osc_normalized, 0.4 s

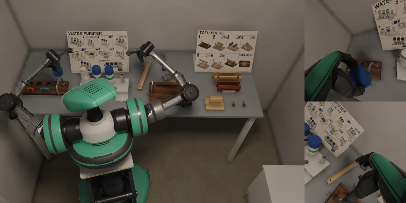R 462 -317 307, 0 0 -100, 100 1 0, 96, tips 15 -12 123, 21 106 124, 4 106 125, -13 107 122, -28 104 102. L 533 189 290, -1 1 -100, -92 -40 0, 51, tips 15 -12 124, 24 -78 126, 6 -77 125, -10 -42 56, -22 -42 51. Base. Camera -725 -74 1533, 57 -15 -80, -25 -97 1

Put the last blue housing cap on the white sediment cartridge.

[0.000, 0.000, 0.000, 0.000, 0.000, 0.000, -1.00, 0.000, 0.000, 0.000, 0.000, 0.000, 0.000, 0.000, 0.000, 0.000, 0.000, 0.000, 0.000, 0.000, 0.000, 0.000, 0.317, -0.524, -0.152, -0.007, 0.002, -0.367, 0.24, 0.000, 0.000, 0.000, 0.000, 0.000, 0.000, 0.000, 0.000, 0.000, 0.000, 0.000, 0.000, 0.000, 0.000, 0.000, 0.000, 0.000, 0.000]
